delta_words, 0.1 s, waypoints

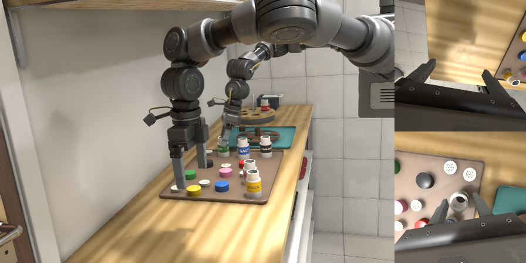R 57 439 1414, -34 94 -1, -3 0 100, 58. L -44 322 815, 0 100 0, 39 0 92, 110. Base. Camera 504, -3 27 96, 100 10 0

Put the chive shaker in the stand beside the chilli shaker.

R right 1 down 6 L right 0 B500500499
